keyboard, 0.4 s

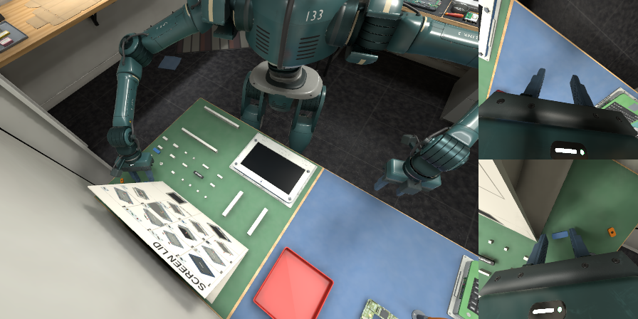R -392 760 329, 1 96 -29, -100 0 -3, 42. L 411 630 231, 0 100 0, 96 0 -29, 50. Base. Camera 802, -4 88 47, 100 4 0

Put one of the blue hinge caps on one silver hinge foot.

R> a1 f4 s1
